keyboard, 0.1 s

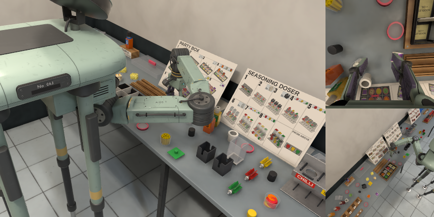R 111 723 1155, -1 100 0, -60 0 80, 63. Base. Camera 819, 4 55 83, 100 -7 0

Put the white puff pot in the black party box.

> d20 s7
